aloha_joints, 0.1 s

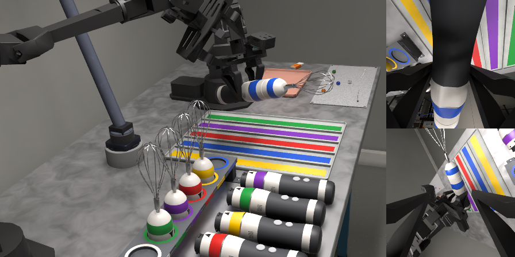R joints 63 11 71 4 50 -90, 308 36 311, 29 67 -68, -35 -59 -73, 66. L joints 58 -5 109 -9 60 40, 285 165 161, 25 -15 -96, 37 93 -4, 48. Camera 751 -864 588, -48 77 -41, 87 49 -8
[1.010, -0.081, 1.910, -0.158, 1.055, 0.693, 0.73, 1.097, 0.198, 1.241, 0.064, 0.881, -1.572, 1.00]

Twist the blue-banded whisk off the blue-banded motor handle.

[1.030, -0.140, 1.925, -0.175, 1.041, 0.618, 0.66, 1.073, 0.231, 1.189, 0.153, 0.898, -1.758, 1.00]
